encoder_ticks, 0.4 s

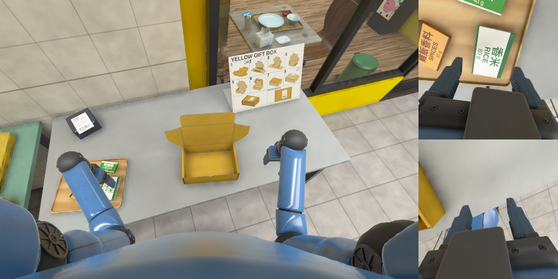R joints 9 0 107 1 -99 -9, 456 -271 907, 14 0 -99, 0 -100 0, 60. L joints 40 3 94 0 -97 -41, 367 459 857, 0 0 -100, -1 -100 0, 83. Torso joints 773. Base. Camera 98 0 1683, 51 0 -86, 1 -100 0
2151,2044,3262,2063,927,1947,60,2506,2082,3120,2047,945,1584,83,773,0,0,2048

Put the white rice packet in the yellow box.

2151,2044,3262,2063,927,1947,60,2501,2089,3025,2050,1030,1585,83,773,0,0,2048
